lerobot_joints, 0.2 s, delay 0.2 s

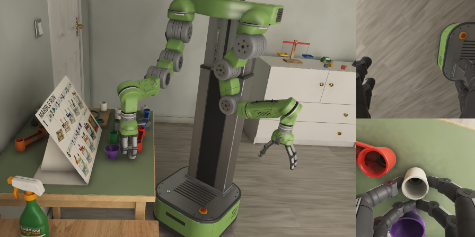R joints -19 36 28 37 137 125 99, 622 -6 31, 0 0 -100, 55 84 0, 28, tips 19 -22 146, 18 22 146, -18 6 141, -18 -6 141. L joints 81 -38 46 105 60 -147 69, 122 446 -22, 0 0 -100, 0 -100 0, 126, tips 18 74 147, 18 -74 147, -18 -74 147, -18 74 147. Torso joints 606. Base. Camera 1406 772 688, -75 -52 -41, -60 79 9
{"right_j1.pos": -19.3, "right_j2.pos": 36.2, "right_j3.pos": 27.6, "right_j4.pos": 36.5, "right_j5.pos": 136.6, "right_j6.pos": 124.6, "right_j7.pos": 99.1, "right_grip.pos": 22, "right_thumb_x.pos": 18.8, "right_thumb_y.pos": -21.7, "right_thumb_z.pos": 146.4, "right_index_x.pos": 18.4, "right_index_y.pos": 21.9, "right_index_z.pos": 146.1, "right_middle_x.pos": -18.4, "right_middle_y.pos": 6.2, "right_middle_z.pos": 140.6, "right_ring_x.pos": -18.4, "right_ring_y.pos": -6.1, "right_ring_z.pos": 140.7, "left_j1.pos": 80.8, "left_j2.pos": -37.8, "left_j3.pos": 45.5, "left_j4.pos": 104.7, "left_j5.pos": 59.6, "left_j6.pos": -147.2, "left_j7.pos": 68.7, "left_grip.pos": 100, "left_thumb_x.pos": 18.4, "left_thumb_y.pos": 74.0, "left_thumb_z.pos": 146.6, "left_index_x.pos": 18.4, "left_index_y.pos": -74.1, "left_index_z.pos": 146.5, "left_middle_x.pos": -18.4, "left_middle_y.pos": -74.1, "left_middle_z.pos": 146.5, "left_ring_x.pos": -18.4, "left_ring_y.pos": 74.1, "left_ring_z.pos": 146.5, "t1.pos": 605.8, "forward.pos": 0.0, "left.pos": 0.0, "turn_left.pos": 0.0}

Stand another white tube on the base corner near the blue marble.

{"right_j1.pos": -19.4, "right_j2.pos": 35.7, "right_j3.pos": 29.8, "right_j4.pos": 36.5, "right_j5.pos": 134.8, "right_j6.pos": 127.5, "right_j7.pos": 97.4, "right_grip.pos": 9, "right_thumb_x.pos": 18.8, "right_thumb_y.pos": 12.5, "right_thumb_z.pos": 128.3, "right_index_x.pos": 18.4, "right_index_y.pos": -23.4, "right_index_z.pos": 118.9, "right_middle_x.pos": -18.4, "right_middle_y.pos": -21.6, "right_middle_z.pos": 122.5, "right_ring_x.pos": -18.4, "right_ring_y.pos": 21.1, "right_ring_z.pos": 122.5, "left_j1.pos": 80.8, "left_j2.pos": -37.8, "left_j3.pos": 45.5, "left_j4.pos": 104.7, "left_j5.pos": 59.6, "left_j6.pos": -147.2, "left_j7.pos": 68.7, "left_grip.pos": 100, "left_thumb_x.pos": 18.4, "left_thumb_y.pos": 74.0, "left_thumb_z.pos": 146.6, "left_index_x.pos": 18.4, "left_index_y.pos": -74.1, "left_index_z.pos": 146.5, "left_middle_x.pos": -18.4, "left_middle_y.pos": -74.1, "left_middle_z.pos": 146.5, "left_ring_x.pos": -18.4, "left_ring_y.pos": 74.1, "left_ring_z.pos": 146.5, "t1.pos": 605.9, "forward.pos": 0.1, "left.pos": 0.0, "turn_left.pos": 0.0}
